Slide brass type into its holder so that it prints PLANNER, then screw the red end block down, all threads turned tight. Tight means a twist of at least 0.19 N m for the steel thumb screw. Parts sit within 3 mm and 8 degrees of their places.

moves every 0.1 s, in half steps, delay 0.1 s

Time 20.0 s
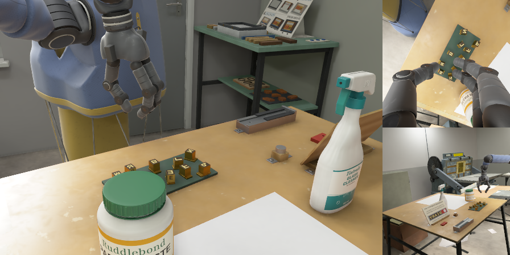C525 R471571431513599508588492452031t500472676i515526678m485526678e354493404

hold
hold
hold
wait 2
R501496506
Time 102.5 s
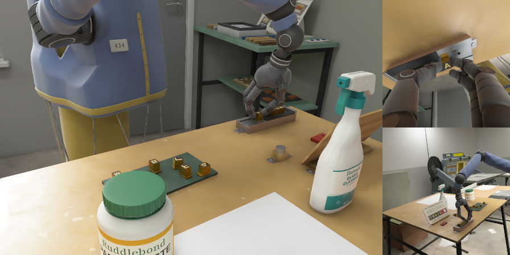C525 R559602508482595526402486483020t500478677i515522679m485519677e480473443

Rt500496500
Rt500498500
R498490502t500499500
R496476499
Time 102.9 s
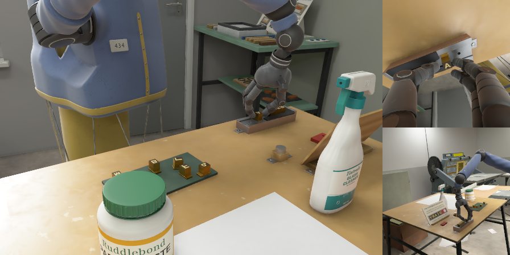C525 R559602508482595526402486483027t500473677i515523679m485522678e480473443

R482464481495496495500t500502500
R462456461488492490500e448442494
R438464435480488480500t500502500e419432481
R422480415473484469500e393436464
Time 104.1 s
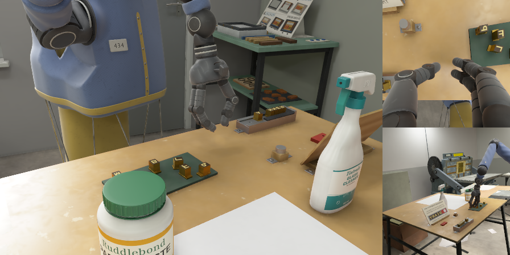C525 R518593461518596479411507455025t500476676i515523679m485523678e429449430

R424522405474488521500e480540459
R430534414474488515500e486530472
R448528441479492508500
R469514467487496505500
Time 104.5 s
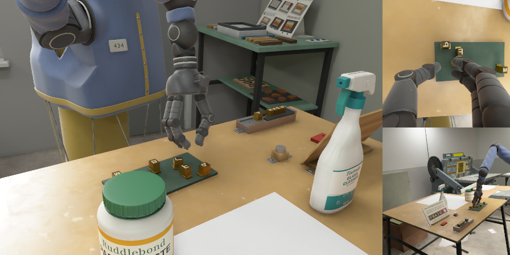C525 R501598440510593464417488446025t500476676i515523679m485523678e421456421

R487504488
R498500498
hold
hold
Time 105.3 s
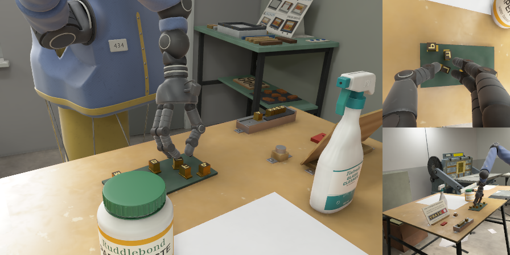C525 R496601435508591459418483446025t500476676i515523679m485523678e421457420

R500516502
R500518502
R500514502
R500506502
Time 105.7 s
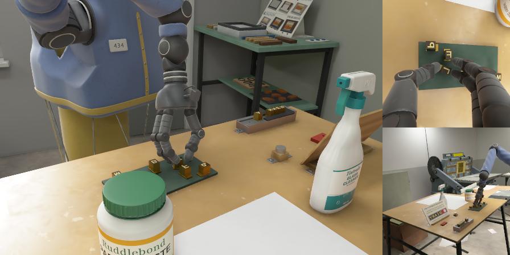C525 R496604435509591459418483445025t500476676i515523679m485523678e422460418

R499500504
R499498504
hold
hold
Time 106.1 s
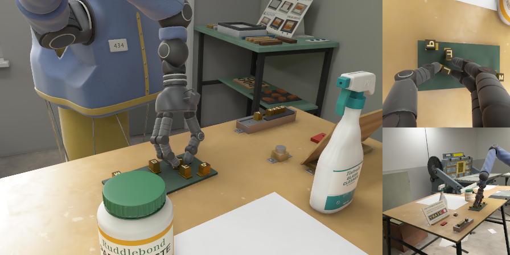C525 R496606435509591459418483445025t500476676i515523679m485523678e423461418

hold
Rt500504500i500495499m500497500
Rt500505500m500496500
hold
Rt500503499i500497499m500498500
Rt500508497i500493498m500494498
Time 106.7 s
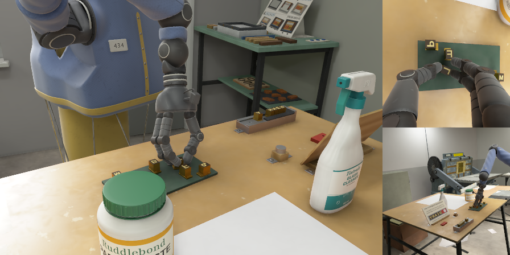C525 R496606435509591459418483445018t500479677i515519678m485520678e423461418

Rt500514494i500489496m500489496
R500496502t500512495
R500488502t500510496i500494498m500488496
R501478504t500507498i500499500m500490497
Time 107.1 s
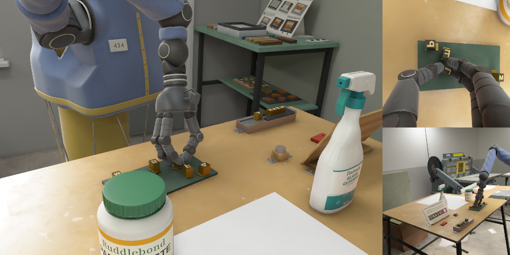C525 R496606435509591459418483445009t500483675i515510675m485521678e423461418

R507456513500506498500t500506498i500501501m500491497e491474516
R518442527502512498500t500504499i500503502m500492498e499462529
R541446555507524493500t500503499i500503502m500493498e523468532
R563462581513538483500t500502499i500504501m500494498e547484530
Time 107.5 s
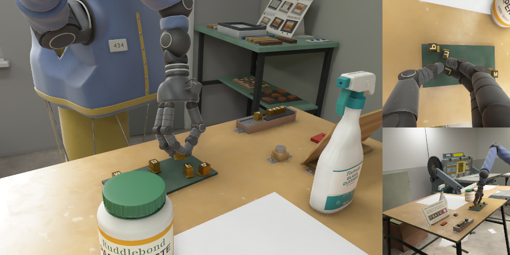C525 R498598437508591459416484448010t500483675i515510675m485521678e422455422

R576482597520546476500t500501500i500504501m500495498e555500520
R580494605523548473500t500499500i500504501m500496499e555512512
R582498608522552477500m500495499e571514519
R582498608519552484500t500502500i500501501e589518529
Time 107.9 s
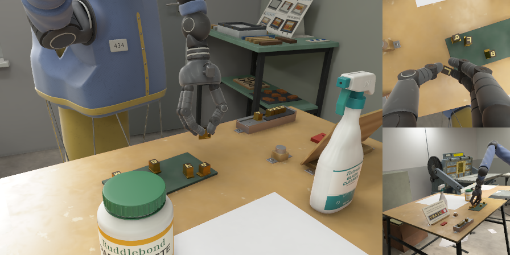C525 R514593456511594467403504477013t500481676i515514677m485520678e434453428

R577498601511548496500t500505499i500499500m500495499e608524540
R571498590505546507500t500506498i500498499m500495498
R566500585500544512500t500504499i500498500
R560502578495540515500t500502499i500500501m500496498
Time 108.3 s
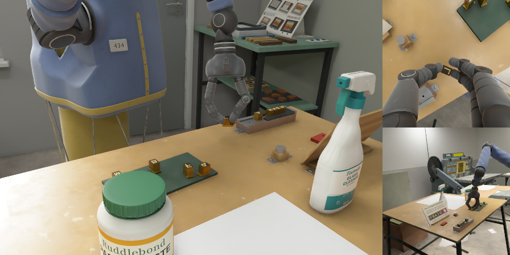C525 R531593476504596472401508514013t500481676i515514677m485520678e458456438

R554504569491536518500t500501500i500501501m500496499
R555506571489538518500t500501500m500497499e615524608
R558516576489540516500t500501500i500501500e614536614
R560524578486538513500i500502500e605548612
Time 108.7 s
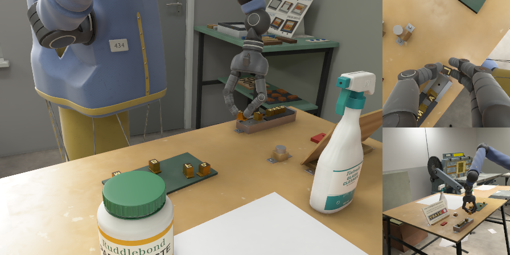C525 R543594491483594469409498542014t500480677i515514678m485520678e483460459

R546520560489530508500m500498500e577536589
R525508536494516503500e538512558
R509498513498506498500e511498526
R499496504500502498500
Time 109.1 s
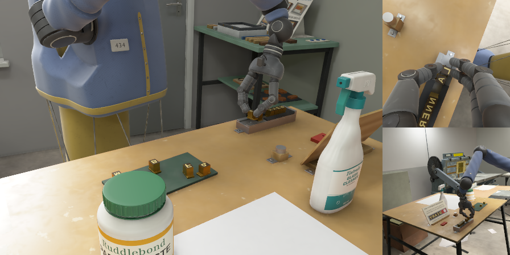C525 R553598503470590468421495561015t500480677i515516678m485520678e500466478

hold
hold
Rt500501499
hold
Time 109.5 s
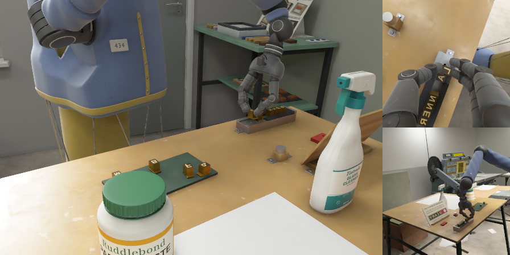C525 R553598504470590469422496562016t500480677i515516678m485520679e500466479

hold
R498498500t500501500
Rt500502500m500497499
hold
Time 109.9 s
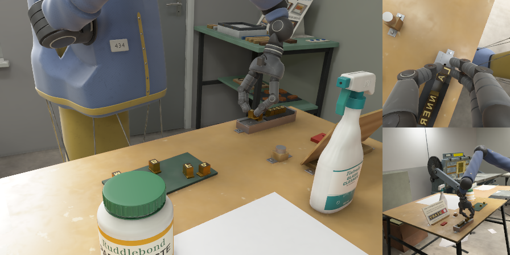C525 R553598504470590468422496562016t500480677i515516678m485520679e500465478

hold
R500500498502498498500m500498499e498494500
R499504496503496495500e492488502
R500506498t500501499e495488507
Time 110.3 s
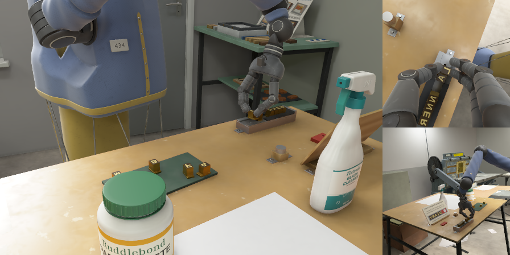C525 R553598503471590469421496562015t500480677i515516678m485520678e499465478

R498506502e500492512
R499502504502500502500e501492514
R498502502505500503500e500494510
R502502500509500506500t500502499i500499500m500497499e499496504
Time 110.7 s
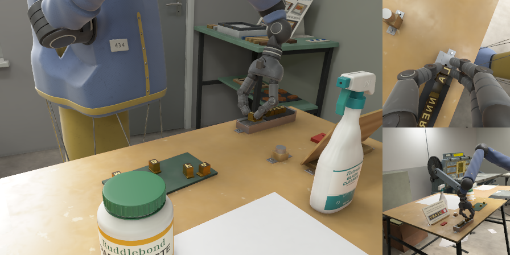C525 R553600503472591470421496561016t500480677i515516678m485520678e498462481

R504500497514500509500t500503499m500496499e500500498
R503500495514500509500t500504499i500498499
R504500497511500506500
R504500501
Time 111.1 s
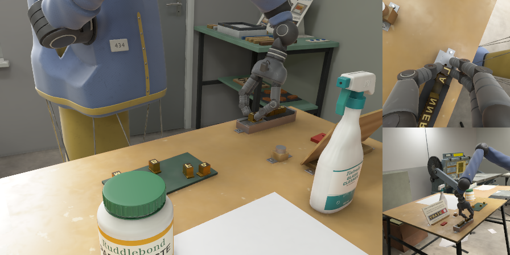C525 R554601502467592477421486560015t500480676i515515678m485520678e498461481

R507498507t500502500
R515498515t500501500i500501501m500497499
R522498518t500501500
R520498517
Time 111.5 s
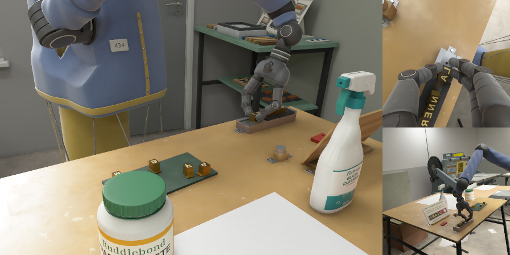C525 R556601503466592480421484559014t500481677i515515677m485520678e499463481

R513500512i500501500
R505498507500500500500m500498499
R500498502t500501500
hold
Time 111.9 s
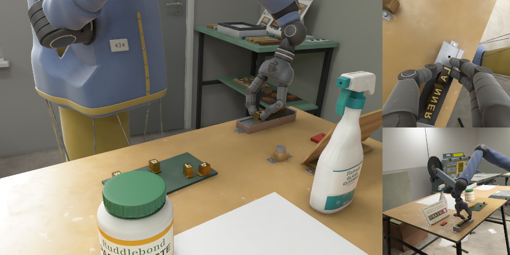C525 R559601506465592480421483559015t500480677i515516678m485520678e501464484

hold
Rm500498500
Rt500500499m500499500
Rt500499500i500501500m500501500
Rt500498500i500502500m500502500
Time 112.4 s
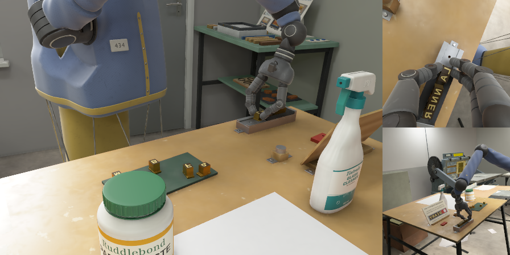C525 R559601505466592480421483559015t500480677i515516678m485521678e501464484

Rt500496500i500504500m500504500
Rt500496500i500505500m500504500
Rt500496500m500501500
Rt500497501i500502500
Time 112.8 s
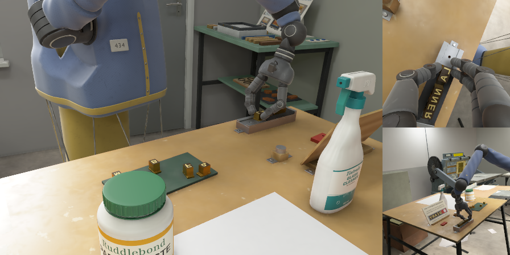C525 R559601505466592480421483559022t500478677i515519678m485524678e501464484

R498496500t500497501
R495484497500502500500
R489470488499508496500t500498500e480478492
R475462464497520486500t500500499i500501500e450462455
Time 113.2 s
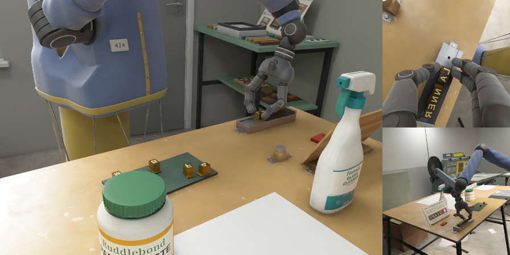C525 R559599505466592480422484560026t500474677i515521678m485524678e500463484

R459462439496530478500e427462408
R453472428497534472500t500501500e413476378
R454486430498534468500t500501500i500501500e408490373
R457496435497534466500e403500378
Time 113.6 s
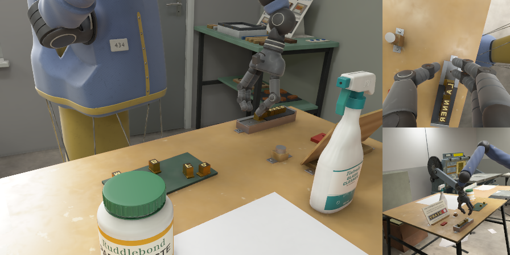C525 R551593492478596483435498576026t500475677i515522678m485524678e485455467

R457496437499534465500e400504387
R455496435502536467500
R451496428504538469500
R450498424506540470500e381514401
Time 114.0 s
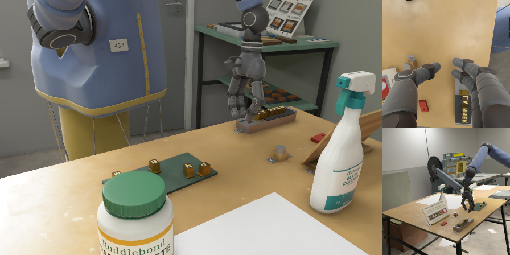C525 R541593478499599486459512590025t500475677i515523678m485524678e463455443

R446498413510546480500e378512416
R439496398517554493500e376526416
R432498383522562506500e382556407
R431502379524566520500e409564422
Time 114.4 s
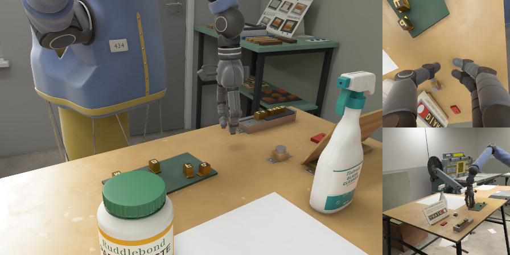C525 R528593458507600494496506600025t500475677i515523678m485524678e436459424

R431516379523566524500e434558442
R438530392517560523500e448554453
R451530418511546516500e461546465
R470520451505528507500e473530479
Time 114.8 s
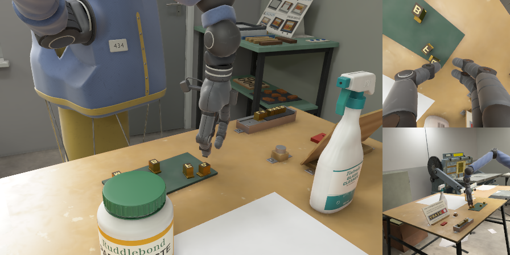C525 R513598433494599510541493591025t500475677i515523678m485524678e418471410

R486506478500514502500
hold
R500498502
R500498502
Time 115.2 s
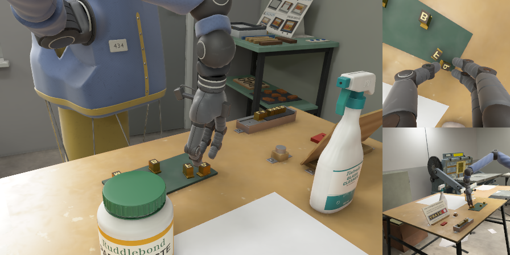C525 R510600429494599513550492586025t500475677i515523678m485524678e413475408

hold
R498494502t500499500i500501500
R501486504500498500500
R503476504501488496500
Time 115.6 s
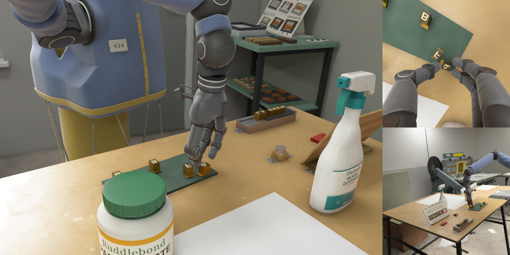C525 R510600429493599513550492586026t500475677i515523678m485524678e413475408

R505466503502472489500
R504470501502452479500
R506488501502432471500e444534474
R506512501502424467500e445550468
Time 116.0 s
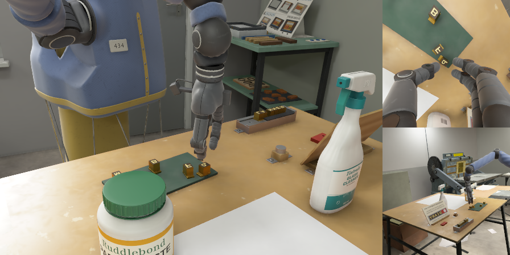C525 R511594429501599513524487596027t500474677i515524678m485524678e408473408

R506532501498430470500
R508534500497446476500
R505520503497468486500
R503508504498486492500
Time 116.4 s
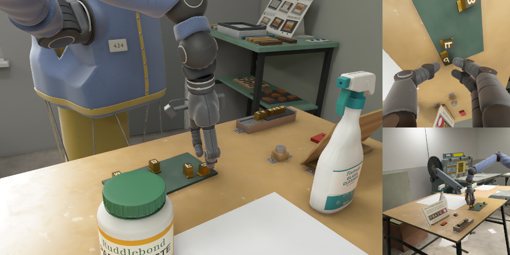C525 R513601428513598515476488596027t500474677i515524678m485524678e399481403

R499500504499496496500
R498498502
hold
hold
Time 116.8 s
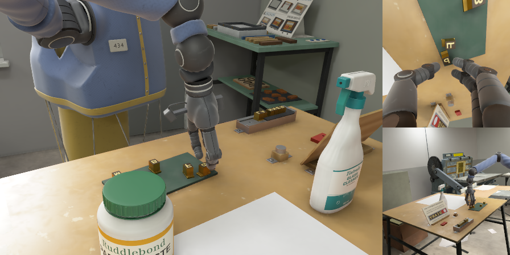C525 R513601428514598515472489595027t500474677i515524678m485524678e397482402

hold
hold
R501496504
hold
hold
R501498504
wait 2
R499504504
R499512506
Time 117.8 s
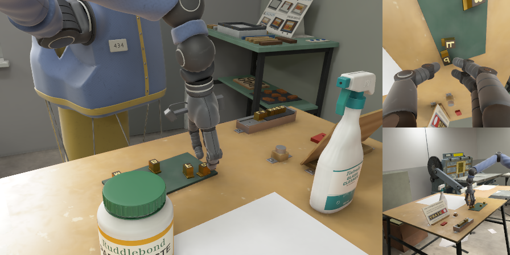C525 R513601428514598515472489596027t500474677i515524678m485524678e398482402

R501520504500502500500
R501522504
R501516504
R499508504
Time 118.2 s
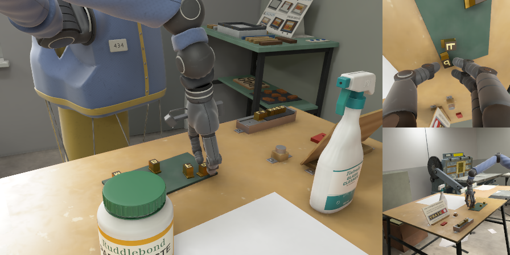C525 R513605429514598515473489596027t500474677i515524678m485524678e399485401

R498502502
hold
hold
hold
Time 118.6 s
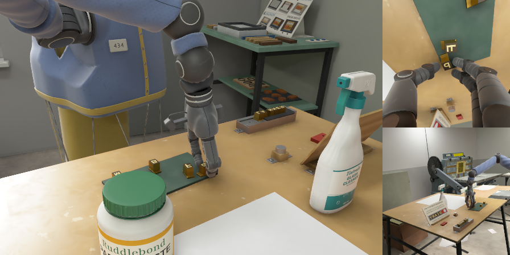C525 R513607429515598515473489596027t500474677i515524678m485524678e399486401

Rt500505500i500495500m500494500
hold
Rt500505500m500494500
Rt500505500i500495500m500496500
Rt500507498i500495499m500494498
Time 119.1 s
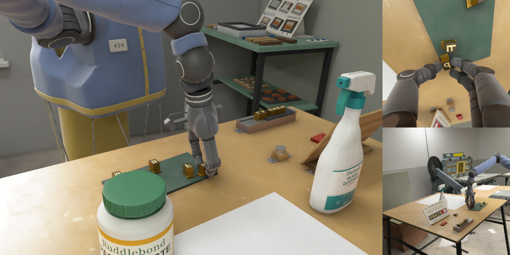C525 R513607429515598515473489596017t500479677i515519678m485518678e399486401

Rt500503500i500497500m500499500
R501492504t500504499i500497499m500496499
R501486504t500506498i500494498m500495499
R501470506500498500500i500495498m500495498e497484507
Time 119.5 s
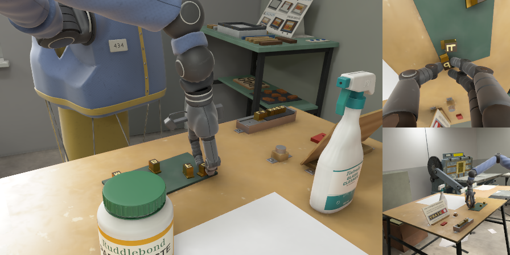C525 R513606429515598515473489596011t500483677i515518678m485514678e399485401

R504448509498496500500t500505498m500497499e496472511
R512438530496484499500t500503499i500496499e509464517
R524444561489468496500t500501500m500501501e533458524
R536462591482454493500i500497499m500502501e557452530
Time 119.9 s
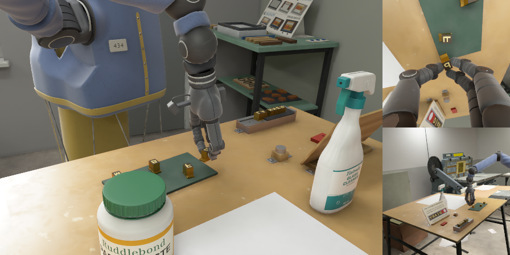C525 R515596433514598514465491593008t500484676i515518678m485510676e399480403

R546480611473442489500t500501500m500502501e578452536
R551494623471436487500e594454543
R551498625474434491500t500501499i500498499m500502500e608456552
R551496625480434500500e618458562
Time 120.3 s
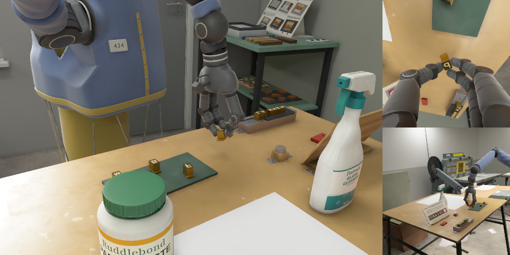C525 R526593456517598502429511569010t500483677i515518678m485512677e416468412

R553498624485432509500m500501500e628464571
R555502624495432517500t500501500e631478576
R554508622503432524500t500503499i500495499m500498500e633496576
R551518612505434524500t500505499e627534557
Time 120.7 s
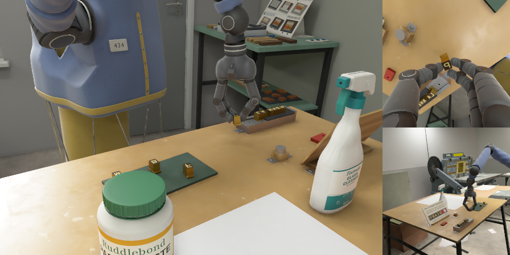C525 R538594481508600501404508525011t500482677i515518678m485513677e444459427

R547524603506440519500t500504499e618544550
R533524577504456511500t500503499i500496499e586530544
R520512549503474506500t500501499i500497498m500501500e549510531
R507502523502488500500i500497499
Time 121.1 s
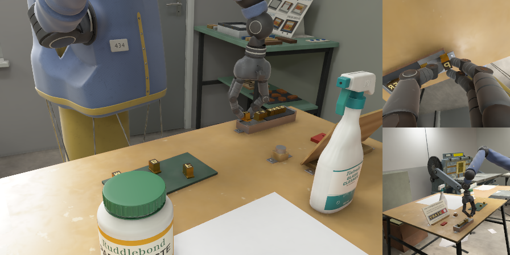C525 R547599500494600504401494487009t500483677i515518679m485511677e469464440

R502496508t500501500
R500498502500500500500t500501500
hold
Ri500498499m500501500
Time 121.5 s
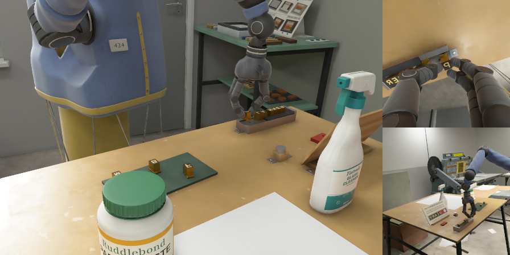C525 R548599502494600505402494483010t500482677i515518678m485512677e471465442

hold
hold
hold
R498498502
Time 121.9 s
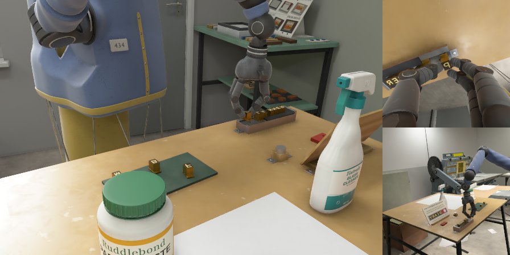C525 R548599502494600505402494484011t500482677i515518678m485513677e471465442

R498498502t500501500
hold
hold
R499502504495504495500
R499506504492506491500
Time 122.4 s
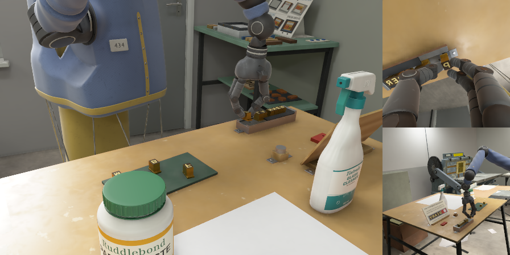C525 R547599502494600505402494484011t500482677i515518678m485513677e471465441

R499506504495504493500
R499506504
R499506504502500502500
R501502504505500505500
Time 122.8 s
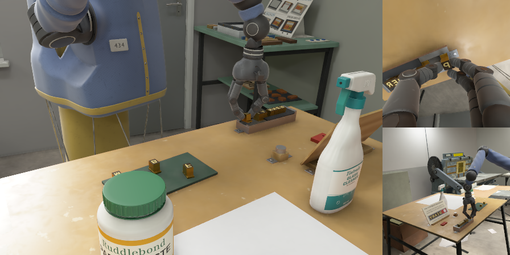C525 R547601502498600501401498487011t500482677i515518678m485513677e471465441

R502500500509500506500
R502500498512500508500
R504502497512500508500
R504500499512500508500
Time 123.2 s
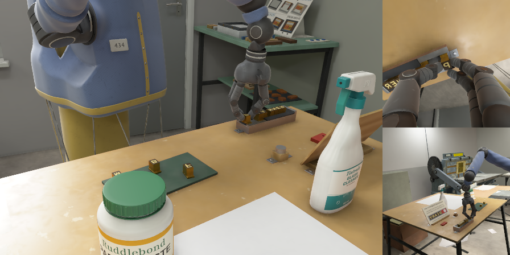C525 R547602502494600507401495486011t500482677i515518678m485513677e471468439

R507498503
R510498508
R515498515
R522498518
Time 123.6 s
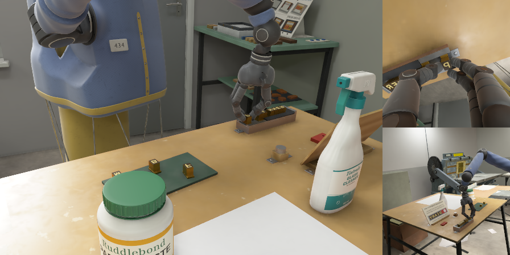C525 R549602502490599513401492486011t500482677i515518678m485513677e472471437

R526498519
R524498520
R518498517
R513498512
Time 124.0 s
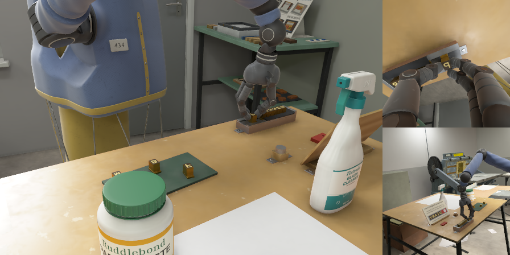C525 R554602505490599513401492486011t500482677i515518678m485513677e476471441

hold
hold
hold
Ri500499500
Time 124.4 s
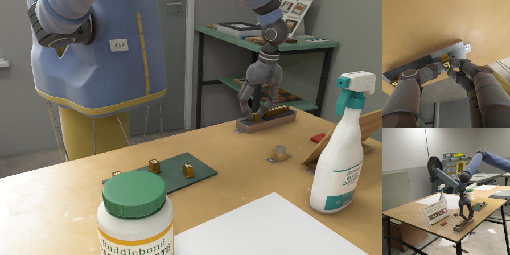C525 R555602506490599513401492486011t500482677i515518678m485513677e477472442

Rt500501500i500500501
Rt500498500i500502500m500502500
Rt500497500i500503500m500503500
Rt500495500i500504499m500505500
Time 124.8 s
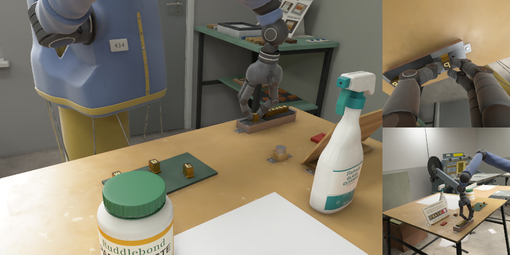C525 R555602506490599513401492486012t500482677i515519679m485514677e477472442

Rt500490500i500508500m500509501
Rt500488500m500511501
Rt500488500
Rm500505500
